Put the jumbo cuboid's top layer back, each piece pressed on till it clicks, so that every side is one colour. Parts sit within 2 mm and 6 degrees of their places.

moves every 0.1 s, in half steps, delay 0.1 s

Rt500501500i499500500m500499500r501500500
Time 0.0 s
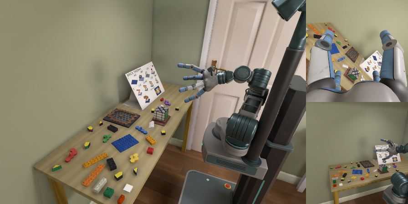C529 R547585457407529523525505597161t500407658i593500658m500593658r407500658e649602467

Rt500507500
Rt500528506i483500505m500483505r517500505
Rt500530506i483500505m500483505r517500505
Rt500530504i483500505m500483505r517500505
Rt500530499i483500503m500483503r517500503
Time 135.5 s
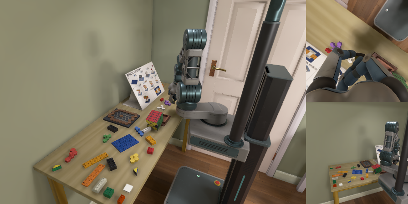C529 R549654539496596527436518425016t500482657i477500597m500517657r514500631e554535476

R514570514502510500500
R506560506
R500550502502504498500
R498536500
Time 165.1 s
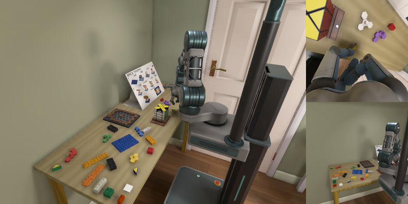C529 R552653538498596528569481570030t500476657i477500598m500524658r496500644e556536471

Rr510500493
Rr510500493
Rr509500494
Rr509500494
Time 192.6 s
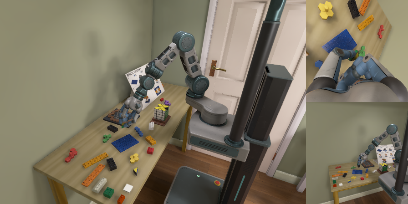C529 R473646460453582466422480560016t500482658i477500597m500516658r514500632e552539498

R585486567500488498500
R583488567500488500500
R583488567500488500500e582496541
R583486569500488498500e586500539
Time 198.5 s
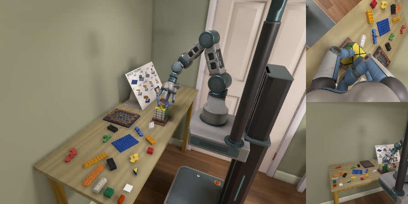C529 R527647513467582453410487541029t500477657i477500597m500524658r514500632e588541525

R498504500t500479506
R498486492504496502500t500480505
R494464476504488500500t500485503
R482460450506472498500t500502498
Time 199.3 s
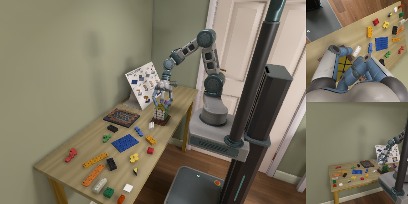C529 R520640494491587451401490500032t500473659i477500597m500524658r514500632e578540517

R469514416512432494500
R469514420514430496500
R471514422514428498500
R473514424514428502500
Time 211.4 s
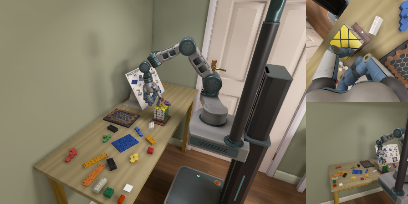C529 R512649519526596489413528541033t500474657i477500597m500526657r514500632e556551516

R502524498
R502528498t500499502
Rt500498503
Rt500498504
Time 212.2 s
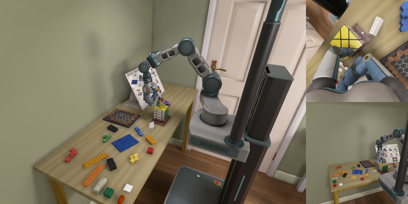C529 R512649519528595488414530540033t500474659i477500597m500526657r514500632e555551517

R504514498t500496500
R504496498t500496498
R506470496t500495497
R508438496t500499497
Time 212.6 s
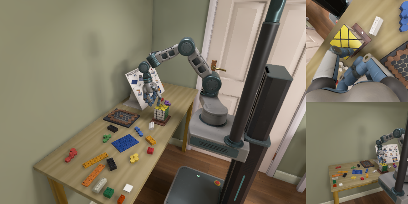C529 R512648519527596488413529541036t500471658i477500597m500526657r514500632e557550516

R514422494t500502500
R518424492t500503501
R520434490t500503501
R518446490
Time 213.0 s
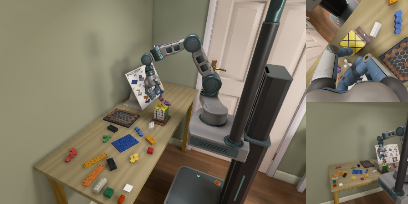C529 R515633517525596489413527541035t500472657i477500597m500526657r514500632e566543514

R516456492
R512468494
R508478496
R504488498
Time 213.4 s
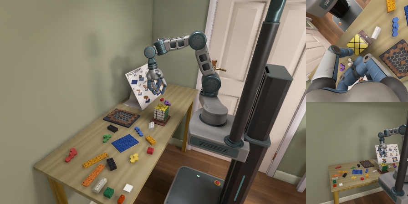C529 R518624516525596489413527541034t500474657i477500597m500526657r514500632e570541514

R502496500
hold
hold
hold
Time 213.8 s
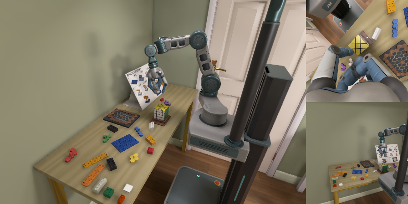C529 R519623515525596489413528541034t500474657i477500597m500526657r514500632e570541514

hold
hold
hold
hold
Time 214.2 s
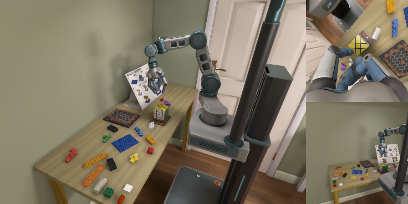C529 R519623516525596489413528541034t500474657i477500597m500526657r514500632e570541514

hold
hold
hold
hold
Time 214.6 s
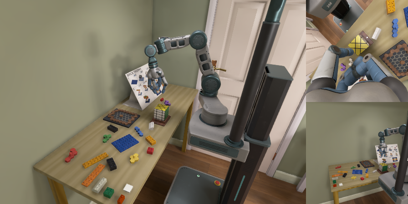C529 R519623516525596489413528541034t500474657i477500597m500526657r514500632e570541514

done
